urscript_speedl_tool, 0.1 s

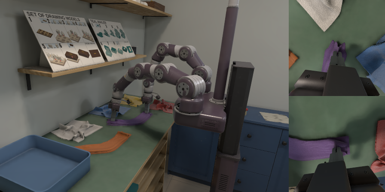R 46 569 1454, -1 100 0, 38 0 92, 2. L -187 568 1283, -17 99 -4, -20 0 98, 4. Base. Camera 1463, 1 29 96, 100 -5 0

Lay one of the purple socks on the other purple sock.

speedl(in_tool([0.007, 0.004, 0.008, 0.00, 0.00, 0.00]), a=5) # right
rq_move(246) # right
speedl(in_tool([-0.005, -0.002, 0.014, 0.00, 0.00, 0.00]), a=5) # left
rq_move(244) # left
set_base([0.000, 0.000, 0.00])
